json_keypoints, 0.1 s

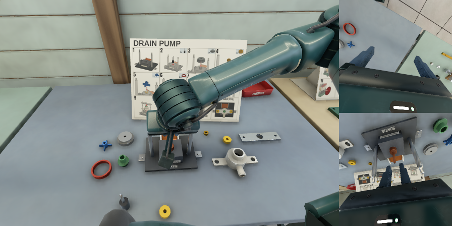R 406 -109 919, 48 -10 -87, 20 98 0, 22. L 401 348 1014, 0 0 -100, 0 100 0, 110. Base. Head -16 42. Camera 110 -23 1264, 72 -20 -67, -27 -96 0
{"right": {"points": [348.0, -97.7, 1023.3, 401.3, -130.0, 918.6, 409.9, -88.8, 918.7]}, "left": {"points": [401.5, 348.0, 1134.2, 401.4, 412.9, 1014.2, 401.5, 282.9, 1014.2]}, "base": [0.0, 0.0, 0.000], "head": [-0.274, 0.729]}

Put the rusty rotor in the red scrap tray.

{"right": {"points": [349.4, -97.5, 1012.5, 402.8, -129.5, 907.9, 411.3, -88.4, 908.1]}, "base": [0.1, -0.1, 0.000]}
